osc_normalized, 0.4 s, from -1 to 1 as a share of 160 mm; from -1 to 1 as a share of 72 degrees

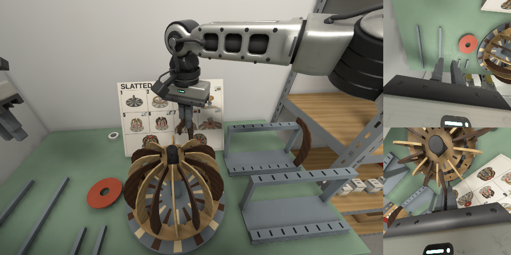R 479 34 243, 0 0 -100, 31 95 0, 4. L 379 421 272, 0 0 -100, -2 -100 0, 18. Base. Head 2 38. Camera 126 4 506, 78 3 -62, 4 -100 0

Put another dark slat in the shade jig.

[-0.013, 0.034, -0.223, -0.005, 0.000, 0.030, 1.00, 0.000, 0.000, 0.000, 0.000, 0.000, 0.000, 0.66, 0.000, 0.000, 0.000, 0.000, 0.000]
